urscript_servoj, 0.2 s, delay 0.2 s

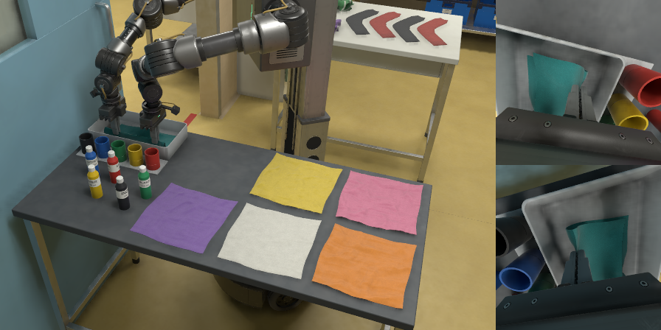R joints 80 -7 -127 44 -56 17 6, 609 -68 50, 0 1 -100, -59 -81 0, 2. L joints 81 -2 -121 82 -58 -5 139, 477 28 49, 1 0 -100, 59 81 1, 2. Torso joints 866. Base. Camera 609 1637 1142, -23 -76 -61, -96 28 1
servoj([1.3913, -0.1182, -2.2167, 0.7698, -0.9819, 0.3011, 0.0961]) # right
rq_move(251) # right
servoj([1.4214, -0.0280, -2.1130, 1.4283, -1.0201, -0.0825, 2.4225]) # left
rq_move(250) # left
set_torso([0.866])
set_base([0.000, 0.000, 0.0000])

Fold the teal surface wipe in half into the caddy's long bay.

servoj([1.3096, -0.2183, -2.2886, 0.5253, -0.9726, 0.4007, 0.0210]) # right
rq_move(255) # right
servoj([1.3853, -0.0194, -2.1368, 1.3700, -0.9876, -0.0834, 2.3669]) # left
rq_move(255) # left
set_base([0.000, 0.000, -0.0004])
